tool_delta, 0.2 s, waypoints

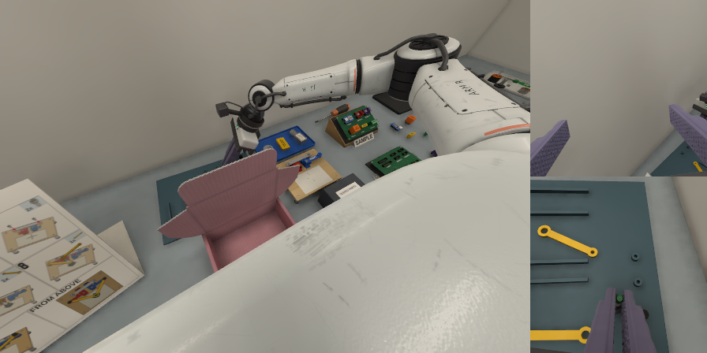R -130 456 380, -49 87 -12, -24 0 97, 9. L -425 -5 68, 11 28 95, 98 13 -15, 128. Base. Head -30 54. Camera 508, 0 81 58, 100 0 0

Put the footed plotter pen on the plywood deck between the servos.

R503497481499499502491 L500500500 B500500500
